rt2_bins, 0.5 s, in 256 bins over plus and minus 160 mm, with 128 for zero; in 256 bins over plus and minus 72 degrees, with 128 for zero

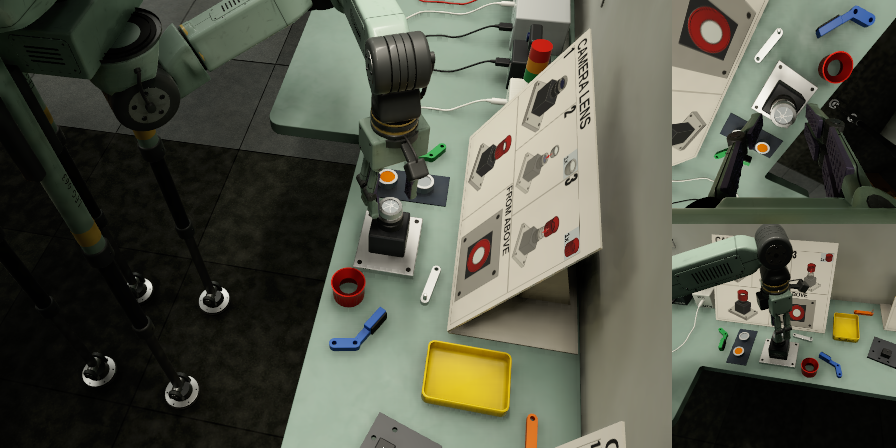R 664 -108 136, 0 0 -100, -84 -54 0, 54. Base. Camera 735 -716 866, -15 59 -80, 98 20 -4

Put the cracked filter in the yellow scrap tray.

0 128 128 113 128 128 128 205 128 128 128
